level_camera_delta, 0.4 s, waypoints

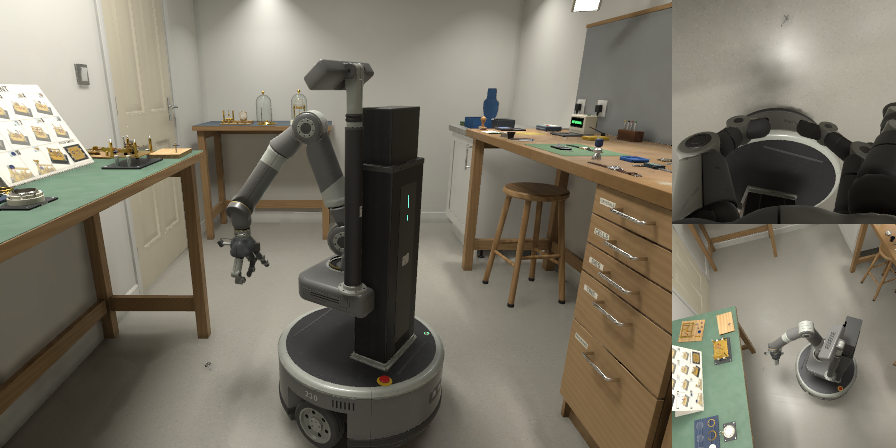R -342 688 1517, 0 100 3, 27 -3 96, 32, tips 0 -29 158, 30 124 157, 0 26 160, -30 123 159. Base. Camera 1130, 0 30 96, 100 0 0

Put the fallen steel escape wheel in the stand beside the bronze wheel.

R500602500500500500501t500499500i500500500m500499500r500502498 B500500500
